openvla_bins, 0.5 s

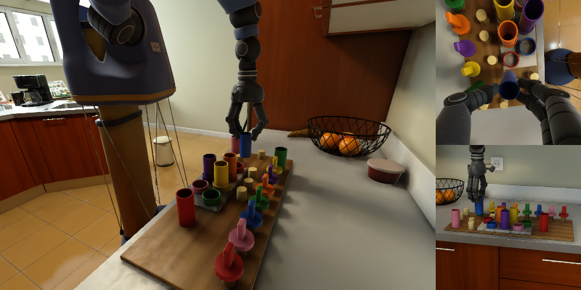R 99 -39 694, 4 93 36, -79 -19 58, 32, tips 0 -28 177, 15 27 178, -15 26 178. Base. Camera 365, -2 -93 -37

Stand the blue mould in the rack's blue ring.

66 133 100 127 69 106 28 128 129 127 128 128 128 128 127 127 128 128 128
